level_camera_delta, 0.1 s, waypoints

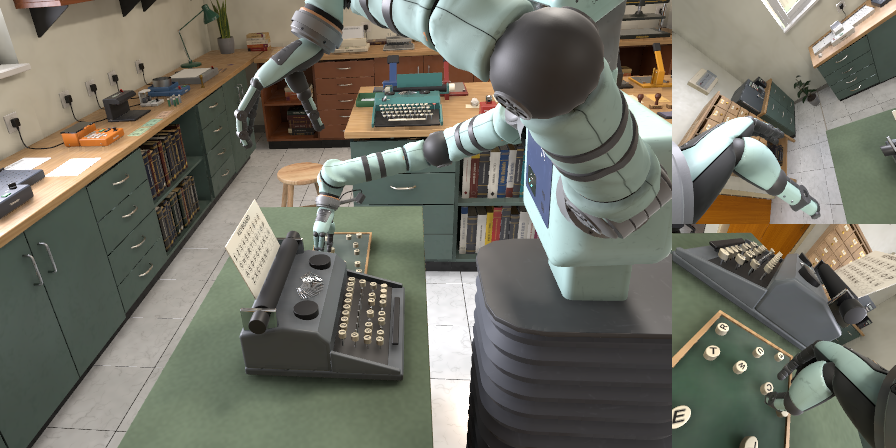R -74 704 1207, 0 100 0, -46 0 -89, 11, tips 13 22 105, 13 56 105, 5 36 63. L -83 202 664, 0 100 0, 92 0 39, 81, tips 13 10 103, 18 -89 104, 3 -90 105. Base. Camera 746, -3 46 89, 100 7 0

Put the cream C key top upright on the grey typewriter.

R499500498500499500499t500500500i499500501m500500500 L500500500500500500500 B500500500
